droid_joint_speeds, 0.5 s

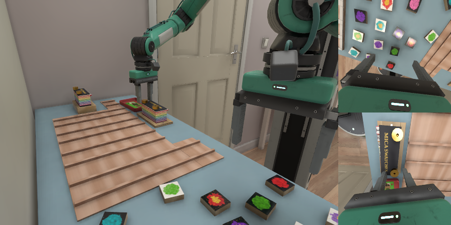R joints -26 54 -4 109 46 -73 107, 323 -483 74, 0 -1 -100, 100 1 0, 47. L joints 38 23 -66 97 44 -94 62, 496 66 138, 0 0 -100, 0 -100 0, 110. Torso joints 870. Base. Camera 816 143 304, -67 -66 -34, -70 71 0

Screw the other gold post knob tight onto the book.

[-0.13, 0.07, 0.15, 0.17, 0.05, -0.06, 0.10, 0.58, 0.00, 0.00, 0.00, 0.00, 0.00, 0.00, 0.00, 0.00, 0.000, 0.000, 0.000, 0.000]
